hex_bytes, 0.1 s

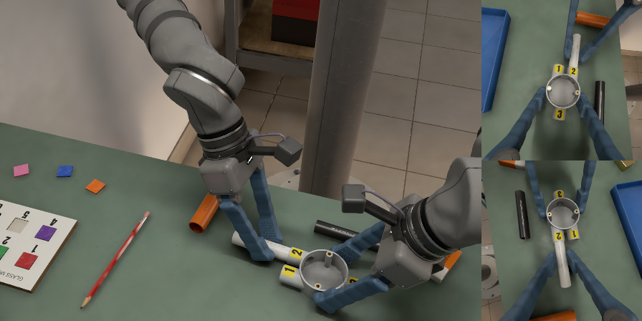R 33 614 425, 32 90 -31, -39 -17 -90, 19. L 126 609 368, -45 87 19, 39 0 92, 62. Camera 634, 0 72 69, 100 0 0

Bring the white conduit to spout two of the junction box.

7FF80680087D803834FFF805800800800800800943
